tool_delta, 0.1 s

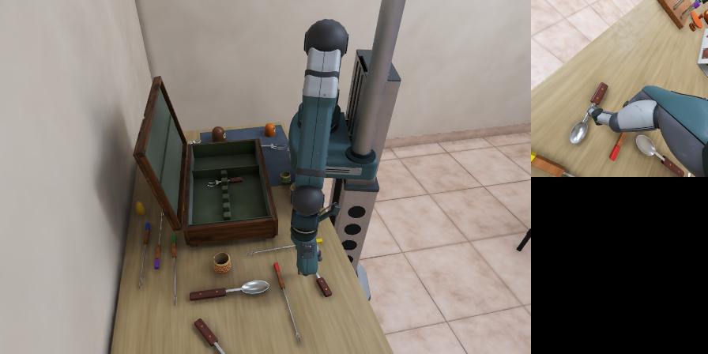R 101 777 583, -10 89 45, 8 46 -88, 0, tips 65 35 115, 20 43 117, 5 40 64. Base. Camera 842, 0 63 78, 100 0 0

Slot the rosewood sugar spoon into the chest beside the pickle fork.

R519530511500498496500t501499500i500500500m500500500 B500500500
